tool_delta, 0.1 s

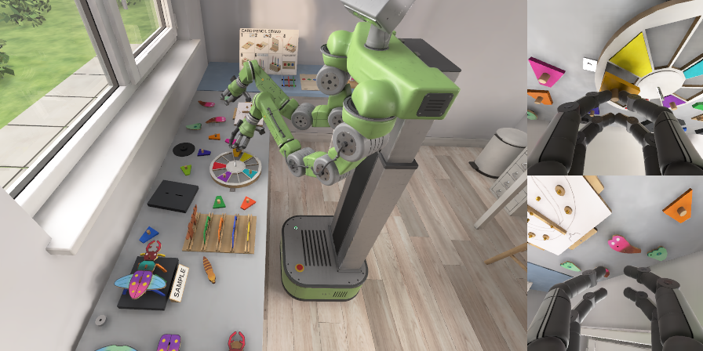R -170 681 1264, -50 77 40, -62 0 -79, 24, tips 18 -20 146, 18 20 147, -18 20 147, -18 -20 147. L -123 769 979, -52 84 -13, 23 -1 -97, 7, tips 18 11 146, 18 -12 146, -18 -6 144, -18 6 144. Base. Camera 840, 1 70 72, 100 -2 0

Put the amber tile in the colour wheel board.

R500500500t500500500i500500500m500500500r500500500 L507500511500500500493t500495498i500507497m500501499r500499499 B500500500
